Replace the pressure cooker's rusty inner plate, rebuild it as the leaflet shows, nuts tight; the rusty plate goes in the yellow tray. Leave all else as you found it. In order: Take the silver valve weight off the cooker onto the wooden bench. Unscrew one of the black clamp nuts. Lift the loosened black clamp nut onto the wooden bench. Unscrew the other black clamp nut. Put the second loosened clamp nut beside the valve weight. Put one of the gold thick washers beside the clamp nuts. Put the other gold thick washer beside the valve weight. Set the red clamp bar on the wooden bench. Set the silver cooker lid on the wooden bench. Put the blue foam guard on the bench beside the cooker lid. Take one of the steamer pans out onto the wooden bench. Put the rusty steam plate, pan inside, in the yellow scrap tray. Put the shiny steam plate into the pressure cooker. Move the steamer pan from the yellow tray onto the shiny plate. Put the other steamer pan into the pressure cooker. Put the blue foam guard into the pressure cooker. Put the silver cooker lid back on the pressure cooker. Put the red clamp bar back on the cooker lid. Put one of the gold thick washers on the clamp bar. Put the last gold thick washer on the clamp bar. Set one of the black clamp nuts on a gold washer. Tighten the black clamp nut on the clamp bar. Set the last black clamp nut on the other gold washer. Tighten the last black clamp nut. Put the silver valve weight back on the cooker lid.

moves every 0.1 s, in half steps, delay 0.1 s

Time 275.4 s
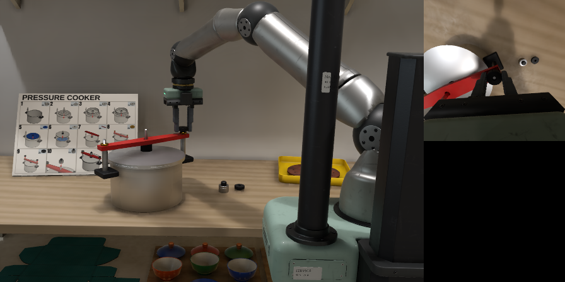C514 R478581595500600500596500527030e526501522

R500502500500568500500
R500502500500568500500
R500502500500566500500
R500502500500566500500
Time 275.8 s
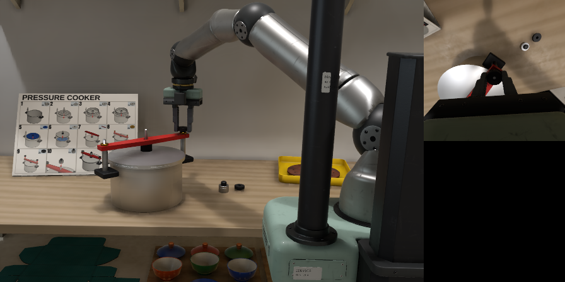C514 R478581595500600500597500475030e524502520

R500500500500568500500
R500500500500568500500e484508491
R500502500500568500500
R500502500500568500500
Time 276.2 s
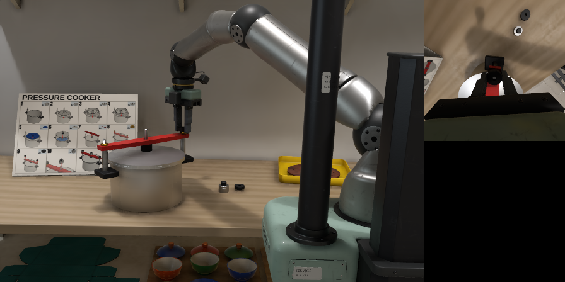C514 R478581595500600500572500430030e521503518

R500502500500568500500
R500500500500568500500
R500500500500566500500
R500500500500568500500
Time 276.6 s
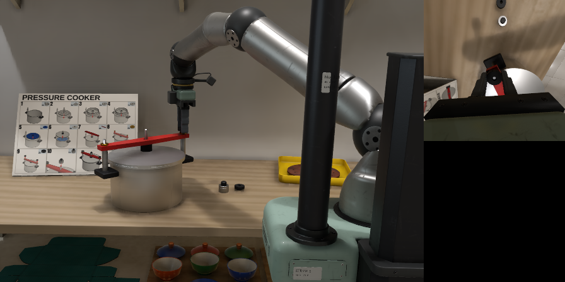C514 R478581595500600500527500404030e519504517

R500500500500568500500
R500502500500568500500
R500502500500570500500
R500500500500566500500
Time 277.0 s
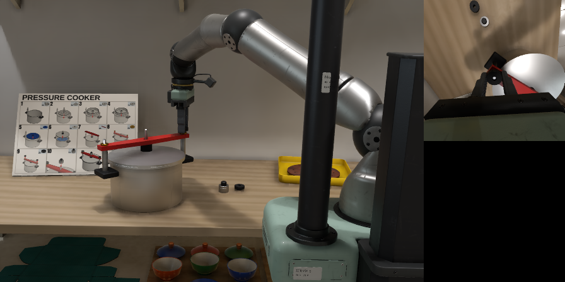C514 R478581596500600500477500403030e517506516

R500500500500542500500
hold
R500500500500498500500
hold
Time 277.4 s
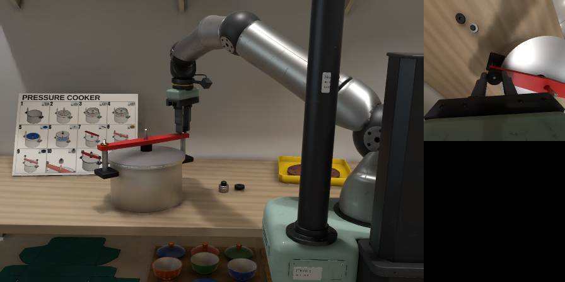C514 R478581596500600500450500413030e516506515

hold
hold
hold
R500500500500498500516
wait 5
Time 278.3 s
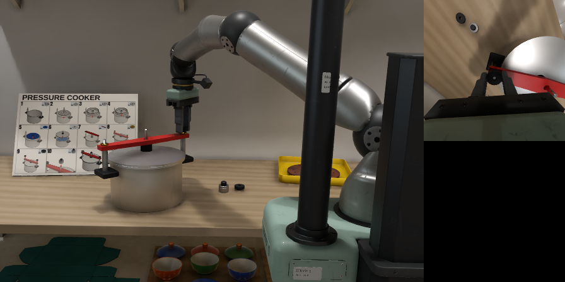C514 R478581596500600500451500413030e516506515

hold
hold
R500472500500494500500
R506448500500486500500
R526450502500464500500
